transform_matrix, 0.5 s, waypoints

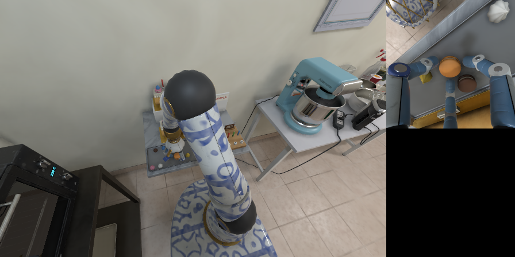R 403 121 28, -1 -1 -100, 91 42 -1, 46, tips 0 -31 147, 27 16 147, -27 15 147. Base. Head -14 51. Camera 14 132 723, 61 -16 -78, -25 -97 0
matrix: -0.422 0.906 -0.007 0.403 0.906 0.422 -0.006 0.121 -0.003 -0.009 -1.000 0.028; gripper: 0.046; thumb: 0.000 -0.031 0.147; index: 0.027 0.016 0.147; middle: -0.027 0.015 0.147
base: 0.000 0.000 0.000
head: -0.251 0.892

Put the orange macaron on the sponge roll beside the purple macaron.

matrix: -0.423 0.906 -0.006 0.403 0.906 0.423 -0.006 0.122 -0.003 -0.008 -1.000 0.024; gripper: 0.034; thumb: 0.000 -0.022 0.147; index: 0.019 0.011 0.147; middle: -0.019 0.011 0.147
head: -0.248 0.891
